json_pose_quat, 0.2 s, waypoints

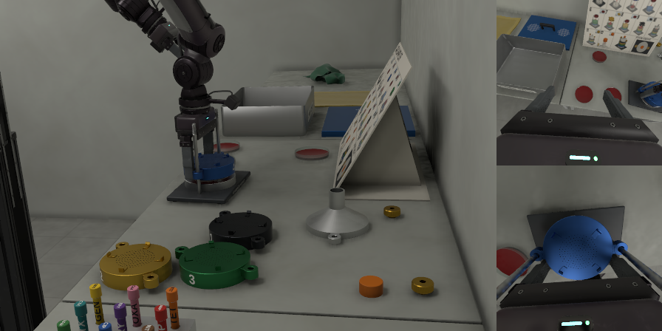R 377 -94 53, -1 0 -100, -35 -94 0, 108. L 377 255 239, 70 -12 -71, -18 -98 0, 95. Base. Camera 402 -1350 438, 6 95 -30, 100 -8 -5
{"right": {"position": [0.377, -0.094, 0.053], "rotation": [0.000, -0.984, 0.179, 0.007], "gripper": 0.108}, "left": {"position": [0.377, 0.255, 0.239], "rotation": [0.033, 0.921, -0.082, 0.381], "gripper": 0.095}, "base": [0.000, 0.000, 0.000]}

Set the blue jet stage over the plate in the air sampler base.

{"right": {"position": [0.377, -0.095, 0.045], "rotation": [-0.001, -0.984, 0.178, 0.008], "gripper": 0.110}, "left": {"rotation": [0.034, 0.920, -0.086, 0.381]}, "base": [0.000, -0.001, -0.001]}
